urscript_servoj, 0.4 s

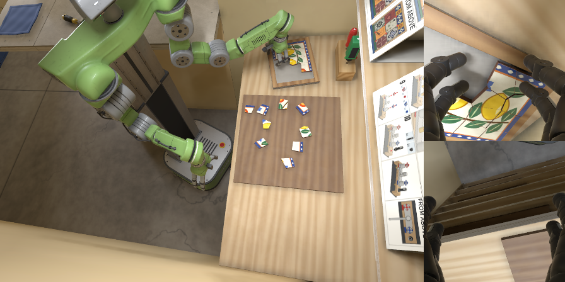R joints 0 -47 92 72 112 157 11, 392 -199 972, 0 0 -100, -19 98 0, 126, tips 18 -74 147, 18 74 147, -18 74 147, -18 -74 147. L joints 43 -13 67 58 108 153 41, 355 500 932, -11 6 -99, -87 47 13, 63, tips 18 40 147, 18 -39 147, -18 -39 147, -18 40 147. Torso joints 746. Base. Camera 754 -343 2050, -35 23 -91, 82 54 -18
servoj([0.0076, -0.8220, 1.5982, 1.2481, 1.9595, 2.7342, 0.1916]) # right
rq_move(0) # right
set_thumb([0.018, -0.074, 0.147]) # right
set_index([0.018, 0.074, 0.147]) # right
set_middle([-0.018, 0.074, 0.147]) # right
set_ring([-0.018, -0.074, 0.147]) # right
servoj([0.7588, -0.2197, 1.1684, 1.0133, 1.8897, 2.6675, 0.7177]) # left
rq_move(127) # left
set_thumb([0.018, 0.040, 0.147]) # left
set_index([0.018, -0.039, 0.147]) # left
set_middle([-0.018, -0.039, 0.147]) # left
set_ring([-0.018, 0.040, 0.147]) # left
set_torso([0.746])
set_base([0.000, 0.000, 0.0000])

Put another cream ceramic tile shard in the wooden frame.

servoj([0.5365, -0.3651, 1.2727, 1.0686, 1.8784, 2.7293, 0.6248]) # left
rq_move(126) # left
set_middle([-0.018, -0.041, 0.147]) # left
set_base([0.000, 0.000, 0.0001])
